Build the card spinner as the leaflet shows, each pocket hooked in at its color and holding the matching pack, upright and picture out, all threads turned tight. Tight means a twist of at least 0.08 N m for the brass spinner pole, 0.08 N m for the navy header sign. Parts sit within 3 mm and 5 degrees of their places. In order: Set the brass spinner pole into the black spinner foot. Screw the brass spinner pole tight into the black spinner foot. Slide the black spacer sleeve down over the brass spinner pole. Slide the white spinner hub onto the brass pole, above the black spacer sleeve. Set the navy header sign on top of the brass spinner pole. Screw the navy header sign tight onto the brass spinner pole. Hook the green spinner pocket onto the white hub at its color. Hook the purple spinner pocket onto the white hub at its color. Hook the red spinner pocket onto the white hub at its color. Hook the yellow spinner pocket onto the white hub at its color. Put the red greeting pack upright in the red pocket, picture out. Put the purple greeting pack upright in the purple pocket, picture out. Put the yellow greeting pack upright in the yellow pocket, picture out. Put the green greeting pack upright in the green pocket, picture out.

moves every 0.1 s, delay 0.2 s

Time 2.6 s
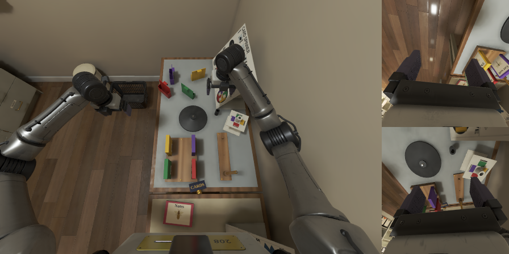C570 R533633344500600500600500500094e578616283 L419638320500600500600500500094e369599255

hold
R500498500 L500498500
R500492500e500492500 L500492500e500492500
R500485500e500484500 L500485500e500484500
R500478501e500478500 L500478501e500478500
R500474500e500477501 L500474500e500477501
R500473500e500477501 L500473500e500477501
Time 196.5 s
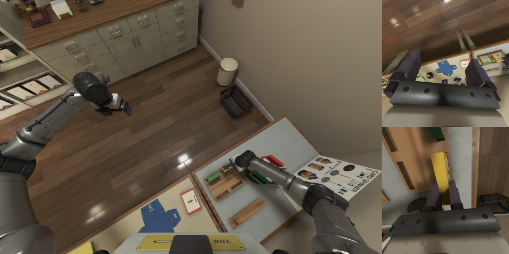C570 R567736269478597487449500586018e617637228 L419639319500600500600500500094e369600255

hold
R500496500
R500492500
R500485500
R501480501
R505473502500499500500
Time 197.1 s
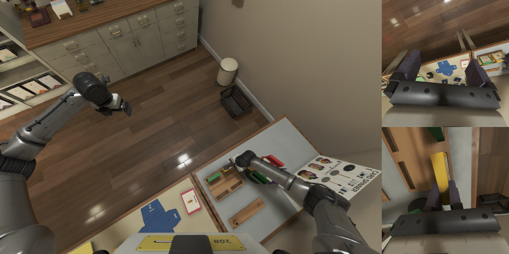C570 R567735269478597487449500586017e618636228 L419639319500600500600500500094e369600255

R511469505500498500500
R521468508500495500500
R531469512500493500500
R540469515500490500500
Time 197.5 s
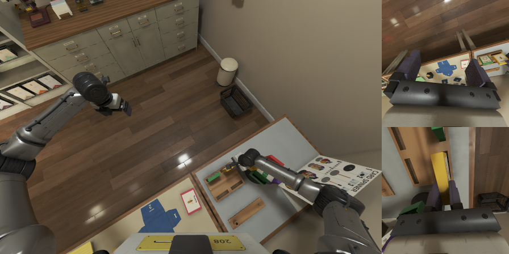C570 R569724269478597487448500585017e624631228 L419639319500600500600500500094e369600255

R545470517500489501500
R548472518499488501500
R549475517499488500500
R545480512500490500500
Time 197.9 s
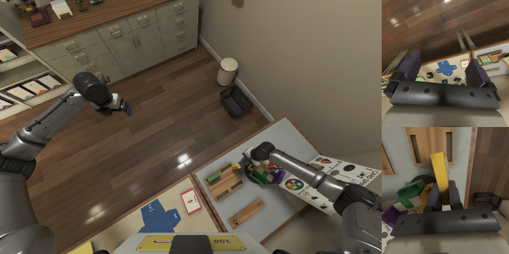C570 R584712275480597484437500578017e633620229 L419639319500600500600500500094e369600255

R540487506500492500500
R532495499500494500500
R524501496
R514503494
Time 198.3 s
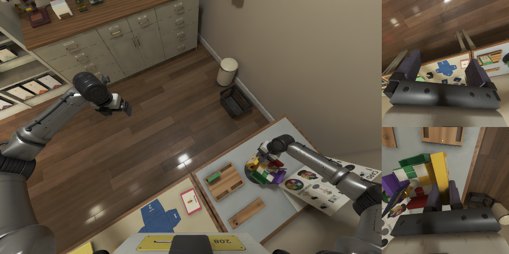C570 R603703280482597481426500568017e639611229 L419639319500600500600500500094e369600255

R508502495
R503501497
hold
hold
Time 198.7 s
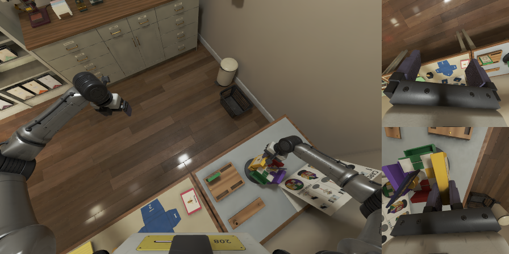C570 R610704279483597481425500566017e641608227 L419639319500600500600500500094e369600255

hold
R502501500497499501500
R504504501495499502500
R506507501493500503500
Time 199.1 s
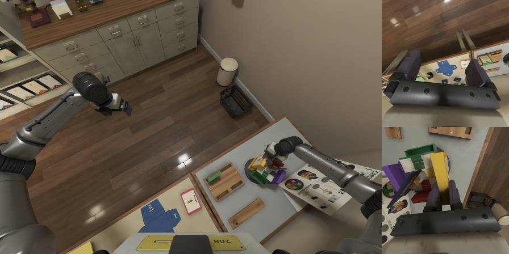C570 R611704278483597480425500566017e641608227 L419639319500600500600500500094e369600255

R506509500493501503500
R505509501
R504508502
R503506502500499499500
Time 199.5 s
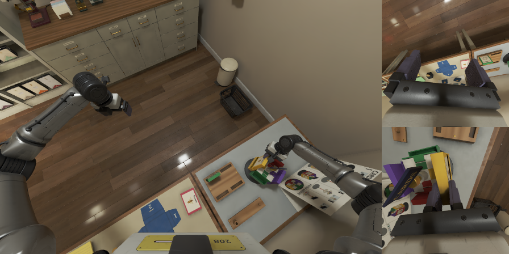C570 R613707278479594471425503566017e638612230 L419639319500600500600500500094e369600255

R502504501501499498500
R500505499503500497500
R498506496504500496500
R496508495504500496500
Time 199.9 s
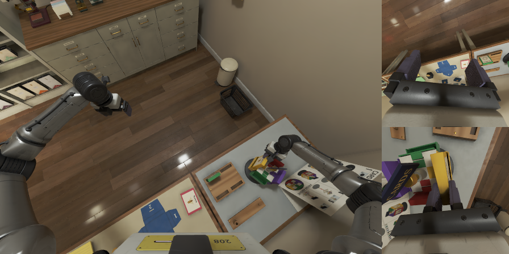C569 R616712283480594472424503565017e639616234 L421641323500600500600500500094e371602259

R496510495504500497500
R497515496
R498518497502500500500
R499516500
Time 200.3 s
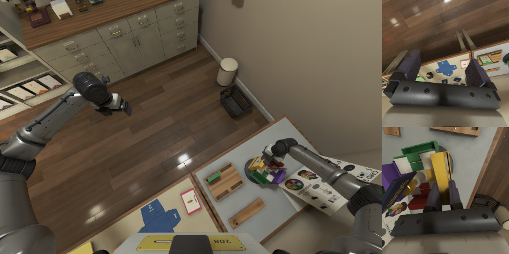C570 R612713277485596478425503566017e637614229 L419639319500600500600500500094e369600255

R500512500
R500506501
hold
hold
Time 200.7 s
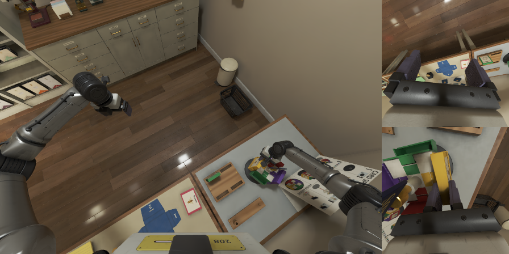C570 R612720277484597479425502566017e634618229 L419639319500600500600500500094e369600255

hold
hold
R500501500500500500512
hold
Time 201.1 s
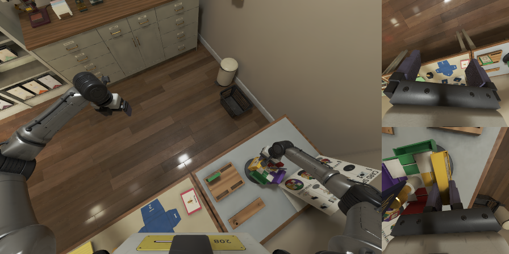C570 R612720277484597479425502566017e634618229 L419639319500600500600500500094e369600255

hold
hold
hold
hold
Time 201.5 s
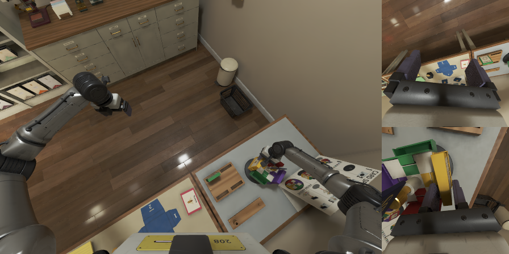C570 R612720277484597479425502566029e634619229 L419639319500600500600500500094e369600255

hold
hold
hold
hold
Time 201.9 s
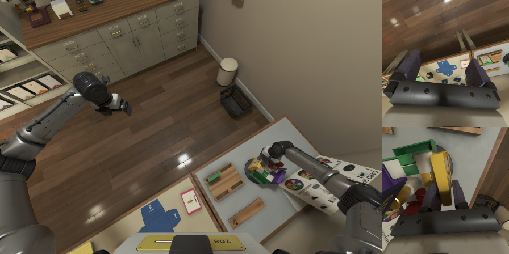C570 R612720277484597479425502566029e634619229 L419639319500600500600500500094e369600255

hold
R501496500
R501491501
R502482503
R502472504
R503460503500501500500
R500454502500503500516
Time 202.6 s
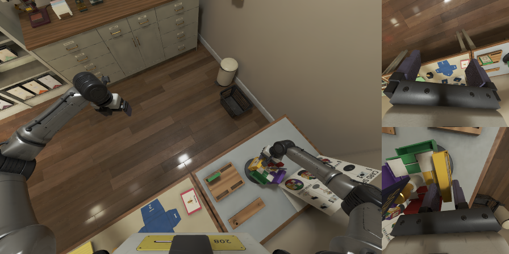C570 R612716277484597479425502566029e636616229 L419639319500600500600500500094e369600255

R493454499501510500500
R484460495501519500500
R474472490501531499500
R466485489502540498500
